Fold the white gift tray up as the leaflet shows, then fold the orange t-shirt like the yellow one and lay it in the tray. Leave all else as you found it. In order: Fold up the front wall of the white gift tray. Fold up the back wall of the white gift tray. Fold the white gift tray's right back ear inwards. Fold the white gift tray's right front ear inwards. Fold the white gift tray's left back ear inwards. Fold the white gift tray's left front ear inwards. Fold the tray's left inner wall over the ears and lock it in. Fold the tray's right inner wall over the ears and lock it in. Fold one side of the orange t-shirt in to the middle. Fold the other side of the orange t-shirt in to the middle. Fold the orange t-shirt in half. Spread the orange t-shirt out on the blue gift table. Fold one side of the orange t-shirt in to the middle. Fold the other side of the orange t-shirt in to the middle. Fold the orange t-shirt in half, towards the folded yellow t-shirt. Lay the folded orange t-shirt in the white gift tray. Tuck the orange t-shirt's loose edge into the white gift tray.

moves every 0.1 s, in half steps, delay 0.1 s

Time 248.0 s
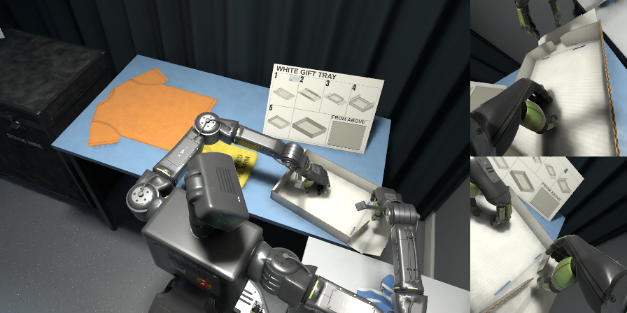C550 R622748403505599514520485597052t515513625i521580625m504580625r488581622l472582609e603719300 L577766430500600500400500501030t514476623i520431625m504430625r488428621l472426610e481711456

R518494491506474501500 Lt501499500
R516494490506474501500 Lt501498500i501499500
R516496490504474500500 Li501500500
R513498491502474501500 Lt501497500
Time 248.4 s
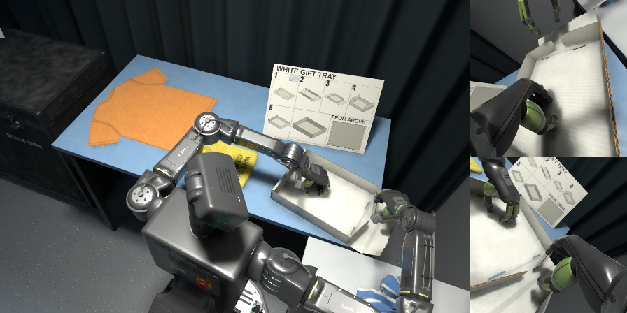C550 R626746400502598520500480598052t515513625i521580625m504580625r488581622l472582609e602719299 L577766430501600500400501501031t514476623i521431625m505430625r488428621l472426610e481711457

R513498491501476503500 Lt501495500i500501500m499501500
R513498491500476504500
R513500491497476505500 L497526501
R511502490498474508500
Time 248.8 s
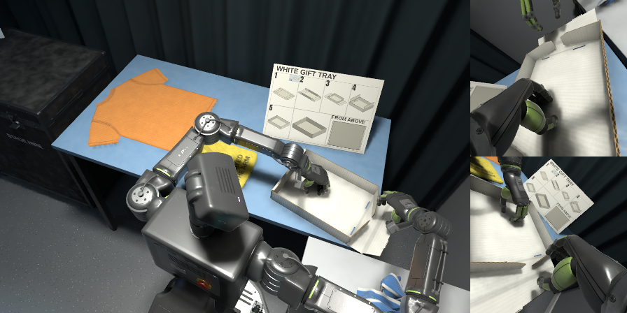C550 R629746398497598521482478596052t515513625i521580625m504580625r488581622l472582609e604720301 L577766430501600500400501501030t515475623i521431625m504430625r488428621l472426610e481711457

R511502490499474513500 Lt501496500
R515502487497472516500
R513504486497472521500 Lt501497500
R512506488498472523500
